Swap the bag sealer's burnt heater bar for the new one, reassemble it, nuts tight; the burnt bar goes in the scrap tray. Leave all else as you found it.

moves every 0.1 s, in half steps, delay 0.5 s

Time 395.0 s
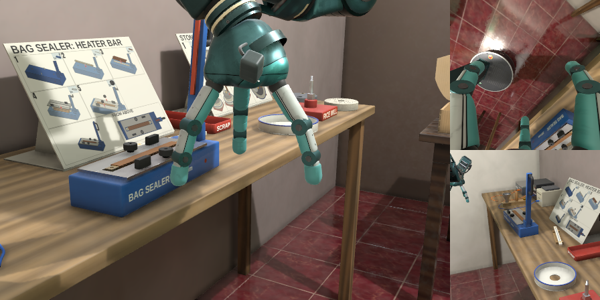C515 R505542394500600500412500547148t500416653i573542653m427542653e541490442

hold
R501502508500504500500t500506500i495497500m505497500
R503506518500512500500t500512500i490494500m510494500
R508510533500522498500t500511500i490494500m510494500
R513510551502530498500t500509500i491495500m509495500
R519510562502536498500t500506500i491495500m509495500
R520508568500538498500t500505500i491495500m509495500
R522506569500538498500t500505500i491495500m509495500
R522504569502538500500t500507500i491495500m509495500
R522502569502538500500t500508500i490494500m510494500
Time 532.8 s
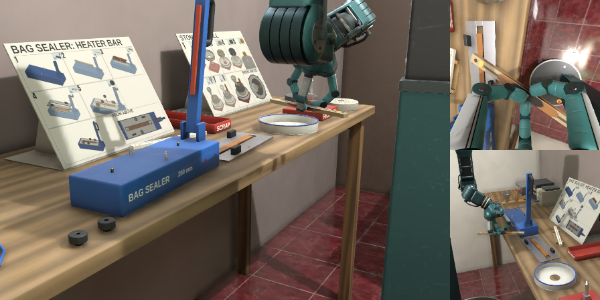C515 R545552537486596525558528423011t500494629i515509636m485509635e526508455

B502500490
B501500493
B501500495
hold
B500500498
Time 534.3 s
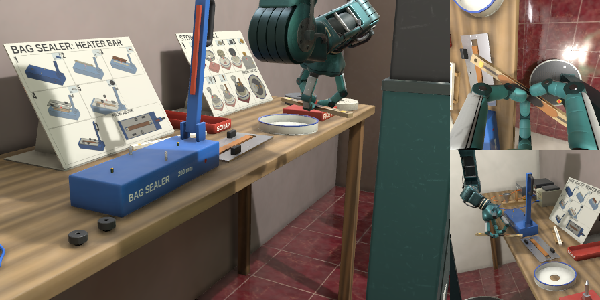C515 R550552539489596526549528418011t500494629i515509636m485509635e522508460

B503500483
B503500484
B502500485
B502500487
B502500489
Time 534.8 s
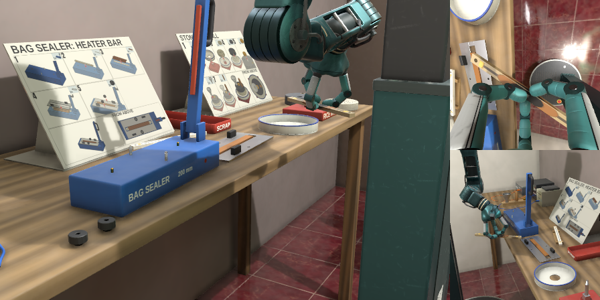C515 R553552540490596527544528415011t500494629i515509636m485509635e520508463

B502500492
B501500494
hold
B500500498
B501500498
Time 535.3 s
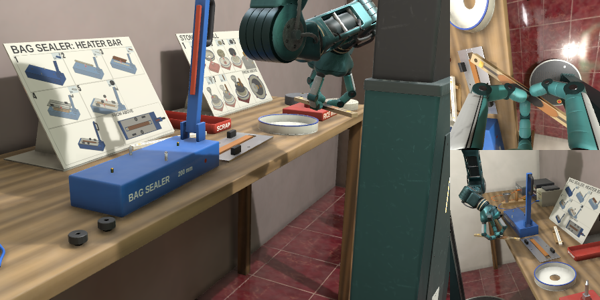C515 R555552541492596527539528413011t500494629i515509636m485509635e519508465

B501500495
B501500493
B501500490
B502500488
B503500486
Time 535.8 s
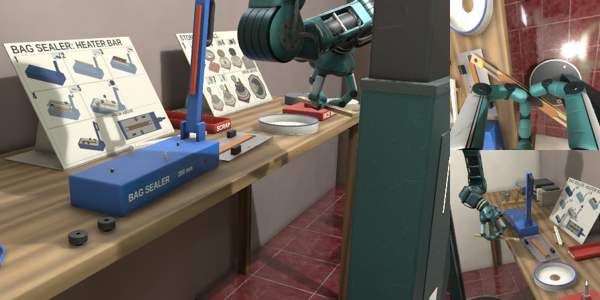C515 R556552542492596528538528412011t500494629i515509636m485509635e518508466

B503500484
B503500483
B503500483
B503500483
B503500483
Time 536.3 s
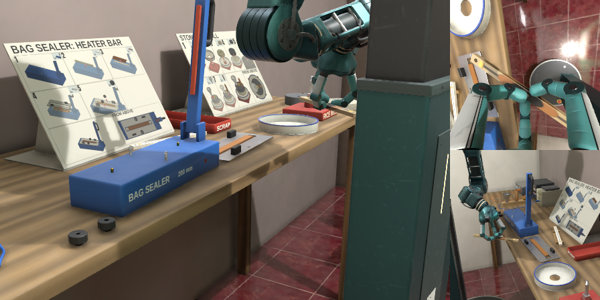C515 R558552542493596528535528411011t500494629i515509636m485509635e518508468

B503500483
B503500485
B502500487
B502500488
B502500490
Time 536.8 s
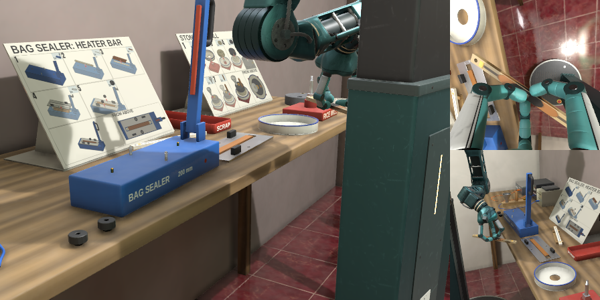C515 R561552542495596528530528409011t500494629i515509636m485509635e516508471

B502500493
B501500496
hold
B500500499
B500500497
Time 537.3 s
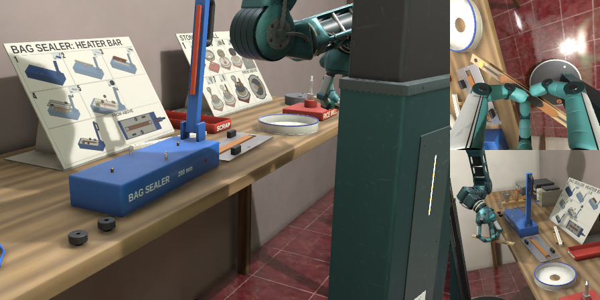C515 R563552543496596528525528407011t500494629i515509636m485509635e515508474

B501500495
B501500493
B501500492
B502500490
B502500488
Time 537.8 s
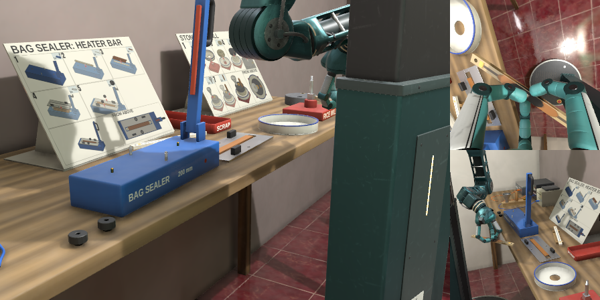C515 R564552543497596528523528407011t500494629i515509636m485509635e515508475

B503500486
B503500484
B503500482
B503500481
B504500480
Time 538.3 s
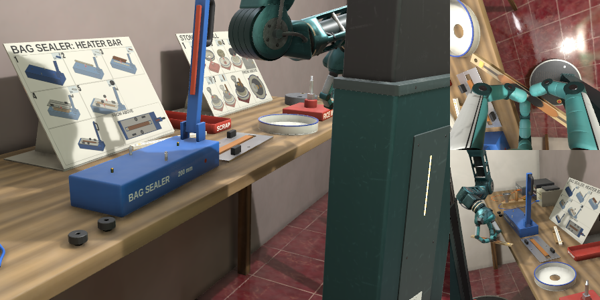C515 R566552543498596528521528406011t500494629i515509636m485509635e515508476

B504500478
B504500477
B504500476
B504500475
B505500473
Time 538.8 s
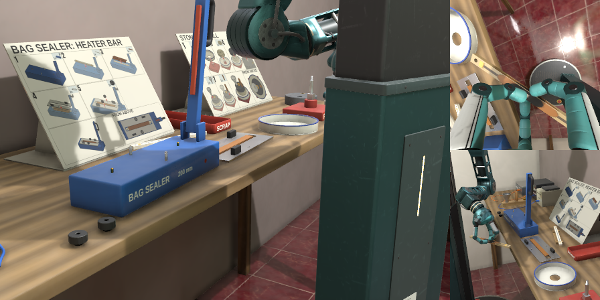C515 R569552543499596529515528405011t500494629i515509636m485509635e514508479

B505500472
B505500472
R500500500 B505500472
B505500471
B505500471
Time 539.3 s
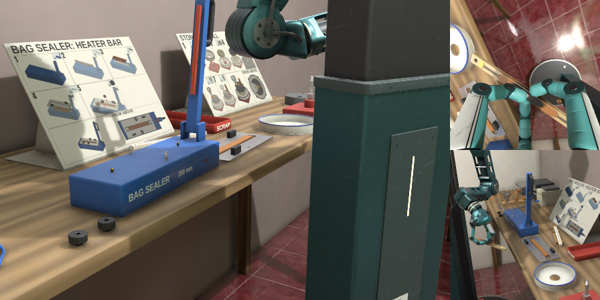C515 R573552543502596529507528404011t500494629i515509636m485509635e513508484

B505500471
B506500470
B505500470
B505500470
B505500471
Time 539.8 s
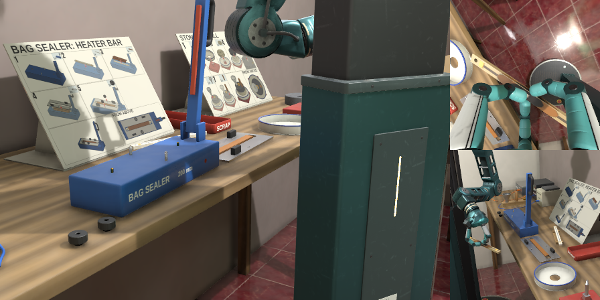C515 R578552542505596528497528404011t500494629i515509636m485509635e512508490

B505500472
B505500472
B505500473
B505500473
B505500474
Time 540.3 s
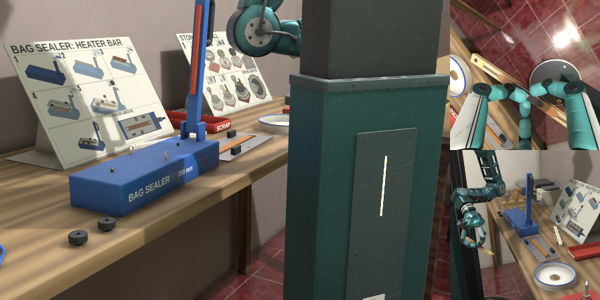C515 R584552541508596527487528405011t500494629i515509636m485509635e513508496

B505500475
B504500477
B504500478
B504500479
B503500481
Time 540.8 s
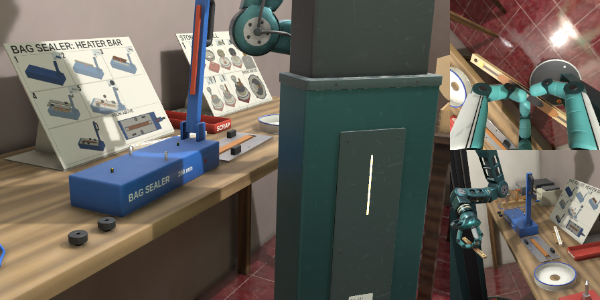C515 R589552539510596527477528407011t500494629i515509636m485509635e513508502

B503500482
B503500484
B503500485
B502500487
B502500489
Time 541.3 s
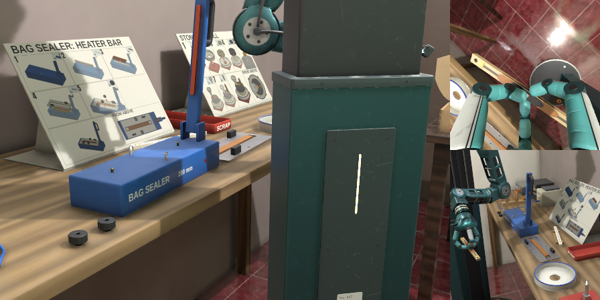C515 R593552538513596526469528409011t500494629i515509636m485509635e514508507

B502500491
B501500493
B501500495
B501500497
hold
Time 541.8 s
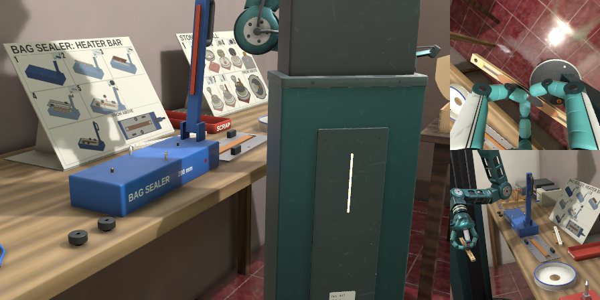C515 R595552536514596525464528411011t500494629i515509636m485509635e515508510

hold
hold
hold
hold
R489500516498494500500
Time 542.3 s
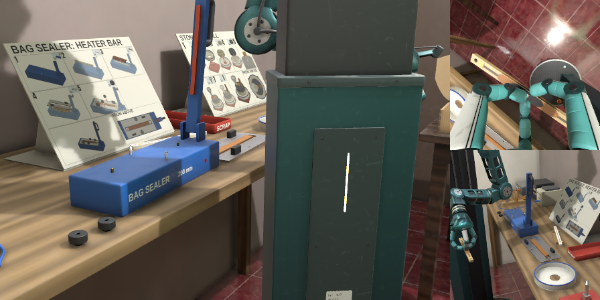C515 R596552536515596524462528412011t500494629i515509636m485509635e516508512

R473500535496488501500
R456500554492482503500
R445498568492476503500
R434498576492470503500
R430500579492468503500
R428502577494468503500
R425504575495468505500
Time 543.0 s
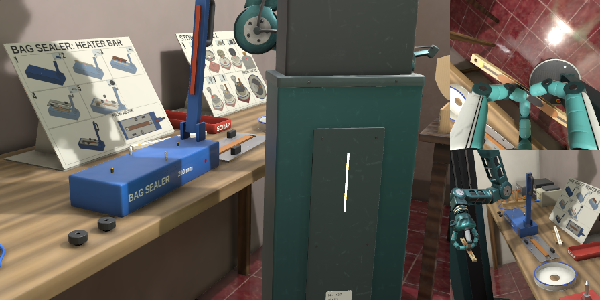C515 R594552539513596524465527410011t500494629i515509636m485509635e514508509

R423504572497468505500
R419504570497466505500
R416506569499466504500
R416508565499468504500
R413508561501468504500
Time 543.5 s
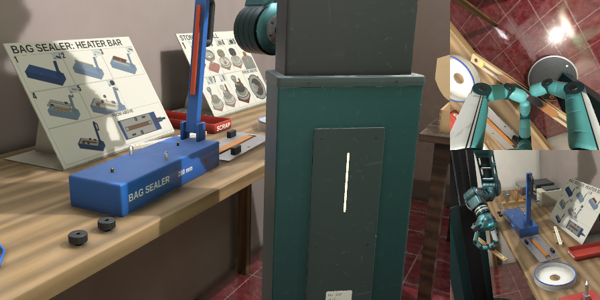C515 R577553558505598518489519402011t500494629i515509636m485509635e519507493

R411506560501468504500
R410508556501470504500
R410508554501470504500
R409508552502470502500
R407508552502472502500
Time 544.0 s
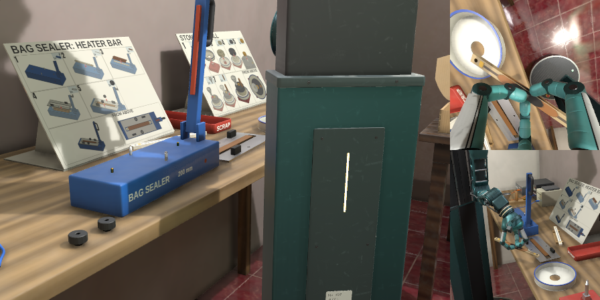C515 R555554576498599515518515403011t500494629i515509636m485509635e534510491

R407508550502472502500
R407506550502472502500
R407506550502474502500
R407506550502476502500
R407508548500476502500
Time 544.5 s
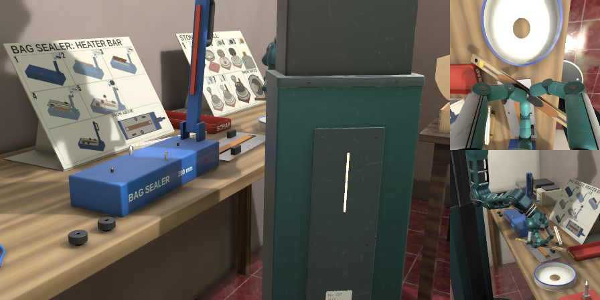C515 R531557591493599513544515412011t500494629i515509636m485509635e542512502

R405508550500476502500
R407506550503476504500
R409506552503476504500
R409508552502478502500
R411510551502480502500
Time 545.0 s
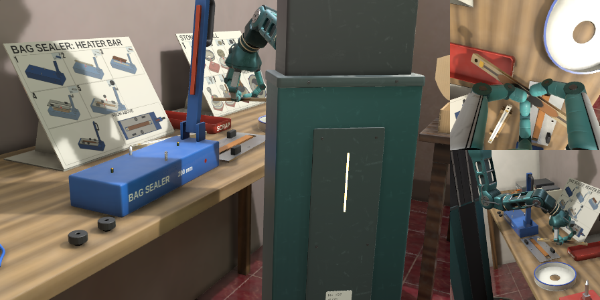C515 R506559604490599513564516425011t500494629i515509636m485509635e540512519

R430516542500484502500
R452520530500488502500
R476514516
hold
R502498502
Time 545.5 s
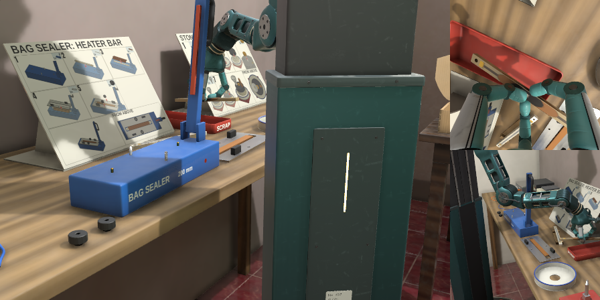C515 R484561615486598511578518439011t500494629i515509636m485509635e529506539

hold
hold
hold
hold
hold
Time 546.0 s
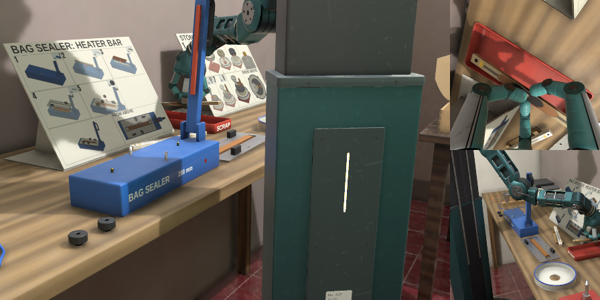C515 R470565623485598510584518448011t500494629i515509636m485509635e522499550

hold
R502498500
hold
hold
hold
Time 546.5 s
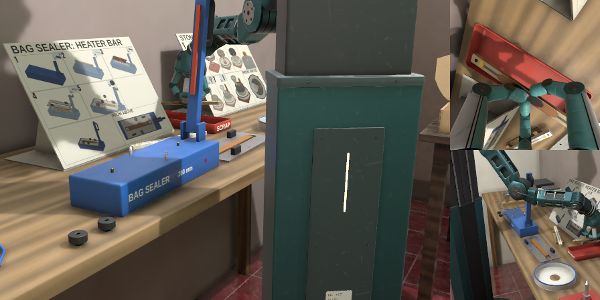C515 R470565623484598510583519448011t500494629i515509636m485509635e522499550

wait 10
R498514502
R495532507500498502500
R493546507
R497552505
R498542502
R500528500
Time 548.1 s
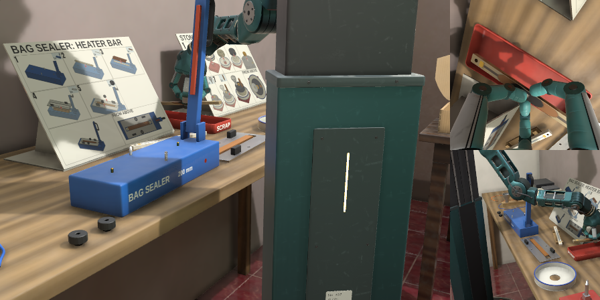C515 R470565623484598510583519448011t500494629i515509636m485509635e522499550

R500512500t500497502i487493491m513493491
Rt500491505i495497497m505497497
Rt500488507i501500501m499500501
Rt500490505i502501501m499501501
Rm498501501
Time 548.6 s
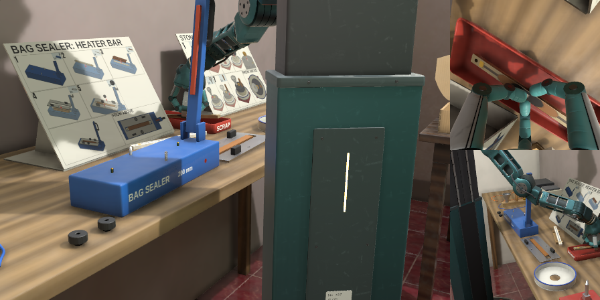C515 R469576624483598510584519449011t500494629i515509636m485509635e520495556

hold
Rm499500500
hold
hold
R500482500t500496500i503502500m497502500
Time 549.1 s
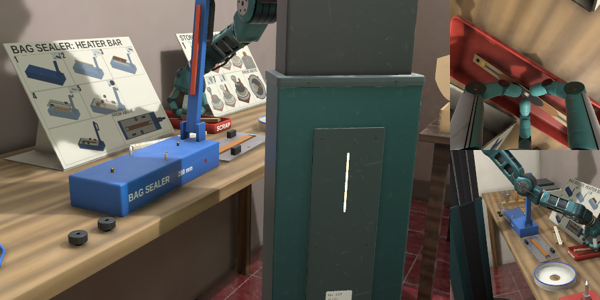C515 R469577625483598510584519449019t500482636i516509636m484509636e519494557

R502460498
R506442487500494500500
R514438473498486500500
R519454458498476500500
R520474448498470500500
R515492445496466501500
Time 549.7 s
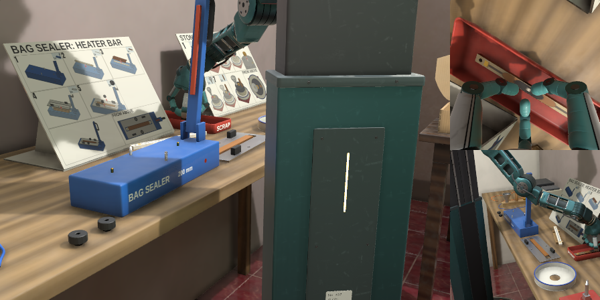C515 R469575625483598510584519449026t500478636i518511637m482511636e520495556

R507498446496464501500
R501502447496462501500
R497504448498464500500
R495506448498464502500
R492506451498464502500
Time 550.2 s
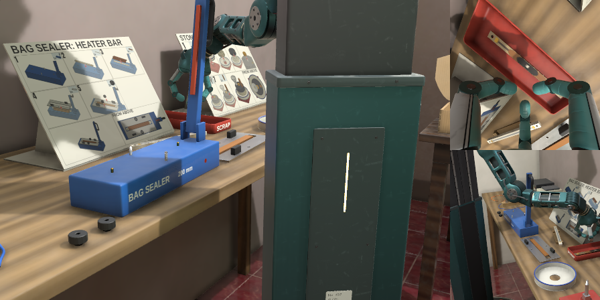C515 R473563615482598506592520465030t500476636i520511637m480512637e526502546

R490508451498464502500
R487508449498464502500
R485510448498464502500
R483508446498466502500
R484508444499466504500
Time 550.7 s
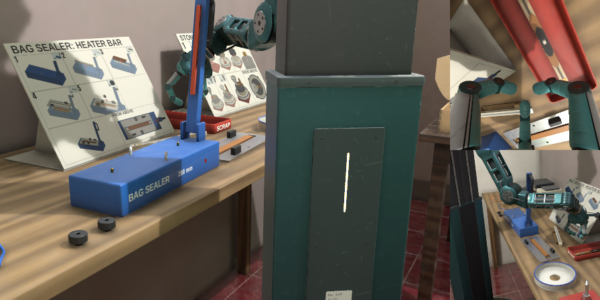C515 R473564601480598498598520497030t500476636i520512637m480512637e528505541

R484508444499464504500
R484510442497464505500
R486508440497466505500
R487508435497466507500
R489508435499466506500
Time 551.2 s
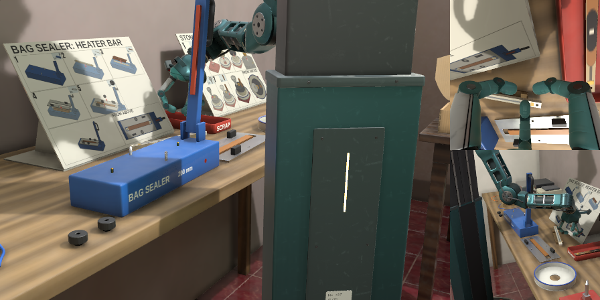C515 R469566587480598491594522528030t500476636i520512637m480512637e527506539

R493508444499470506500
R494508454497478505500
R498506474496488503500
hold
hold
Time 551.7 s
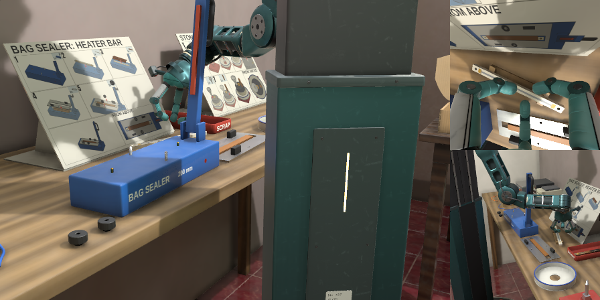C515 R465568570479596483579527556030t500476636i520512637m480512637e526507535

hold
hold
hold
hold
hold
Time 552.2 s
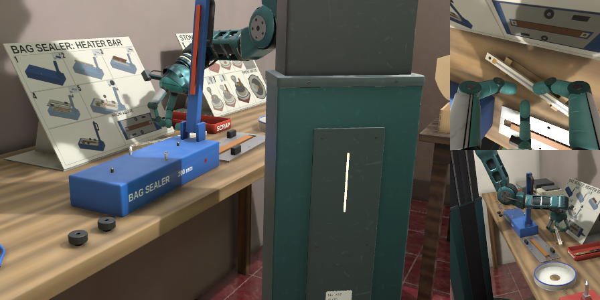C515 R464570562479595479570530565030t500476636i520512637m480512637e526507533

hold
R498500500
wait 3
R498520500502500500500
R498538500
R498542500
R500534500
R500520500
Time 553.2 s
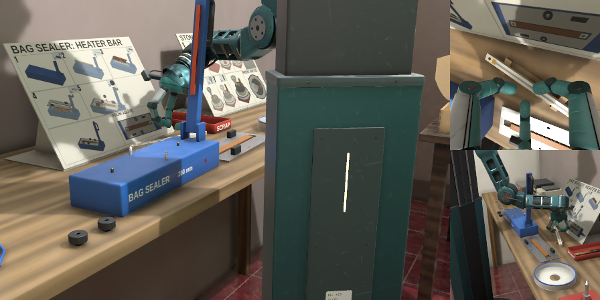C515 R464570562479595479570530565030t500476636i520512637m480512637e526507533

hold
hold
Rt500503501i497498500m503498500
Rt500509501i492496500m507496500
Rt500502500i498499499m502499499
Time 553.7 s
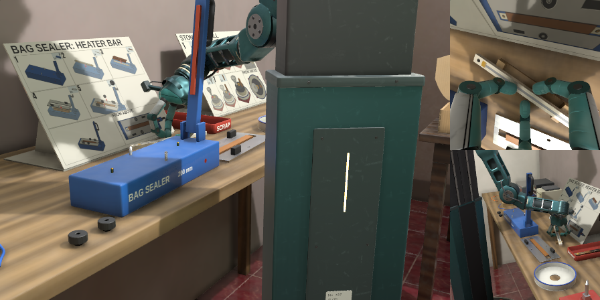C515 R463577563479596480570529565030t500476636i520512637m480512637e524506535

Rt500505498i495497496m505497496
Rt500506496i491495493m510494493
Rt500509495i488493491m513493491
hold
hold
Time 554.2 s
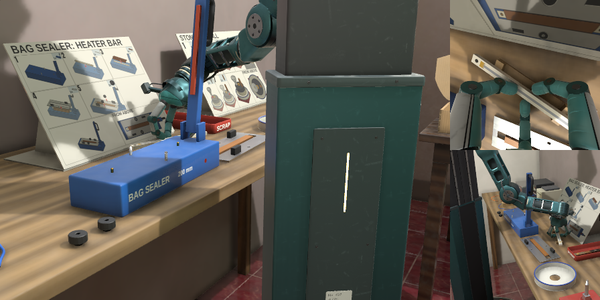C515 R463578562479596480570529566027t500478636i519511637m481511637e524506535

Rt500501500
R500500500t500500501
R500500500500500502500
hold
hold
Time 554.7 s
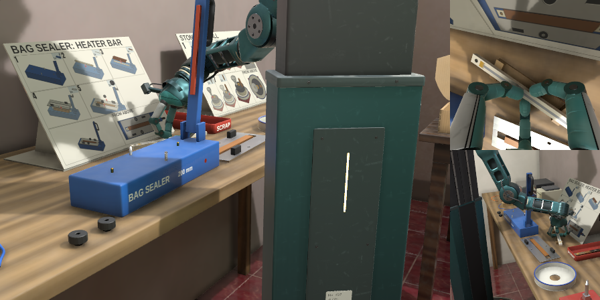C515 R463578562479596480570529565014t500489631i515509635m484509635e524506535

hold
R500492500
R500482500500500498500
R500470500
R500466500
R500476500
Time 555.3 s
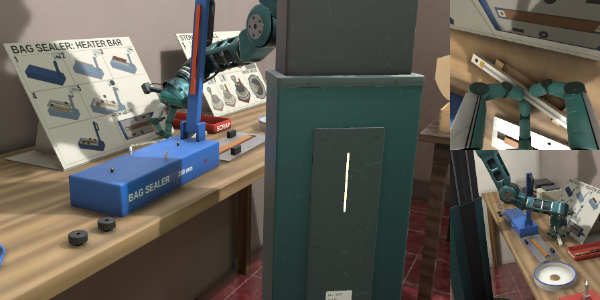C515 R463578562478596480569530566014t500490631i515509635m484509635e524506535

hold
hold
hold
hold
hold
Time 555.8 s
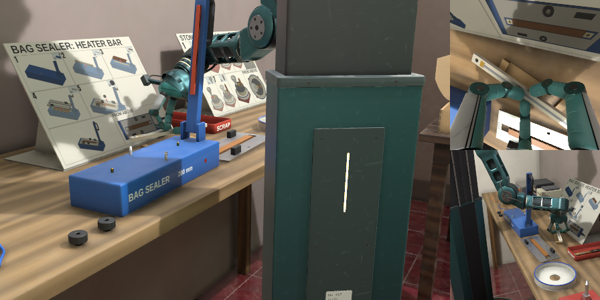C515 R463572563479596480570529566014t500490631i515509635m484509636e525507533

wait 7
R506484501500504500500
R518472501500508500500
R545470503500516500500
R571474502502524498500
R586478504502530498500
R588480503502532498500
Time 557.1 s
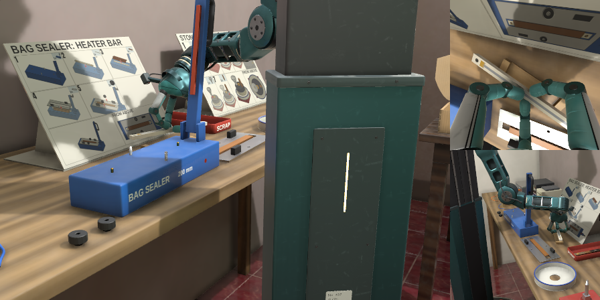C515 R463572563479596480570529566014t500490631i515509635m484509636e525507533

R586482506500534498500
R584482506500534498500
R584482506500532498500
R584482506500532500500
R586482506500534500500
